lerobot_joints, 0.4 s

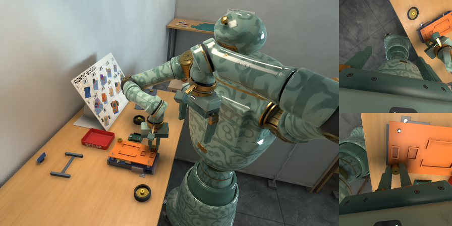R joints 68 35 -77 132 -159 129 162, 333 -116 78, 0 -1 -100, 89 -45 0, 19. L joints 142 33 -98 121 162 -104 117, 334 103 350, 0 0 -100, 0 -100 0, 110. Torso joints 294. Base. Camera 682 445 728, -49 -66 -57, -84 54 9
{"right_j1.pos": 67.6, "right_j2.pos": 35.3, "right_j3.pos": -76.8, "right_j4.pos": 132.0, "right_j5.pos": -159.3, "right_j6.pos": 128.6, "right_j7.pos": 162.1, "right_grip.pos": 18, "left_j1.pos": 142.3, "left_j2.pos": 33.0, "left_j3.pos": -97.9, "left_j4.pos": 121.2, "left_j5.pos": 161.9, "left_j6.pos": -104.1, "left_j7.pos": 117.0, "left_grip.pos": 100, "t1.pos": 293.5, "forward.pos": 0.0, "left.pos": 0.0, "turn_left.pos": 0.0}

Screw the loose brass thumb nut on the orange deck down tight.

{"right_j1.pos": 68.4, "right_j2.pos": 35.6, "right_j3.pos": -77.8, "right_j4.pos": 132.4, "right_j5.pos": -158.3, "right_j6.pos": 127.0, "right_j7.pos": 158.0, "right_grip.pos": 11, "left_j1.pos": 142.3, "left_j2.pos": 33.0, "left_j3.pos": -97.9, "left_j4.pos": 121.3, "left_j5.pos": 161.9, "left_j6.pos": -104.1, "left_j7.pos": 117.0, "left_grip.pos": 100, "t1.pos": 293.5, "forward.pos": -0.1, "left.pos": 0.1, "turn_left.pos": 0.0}
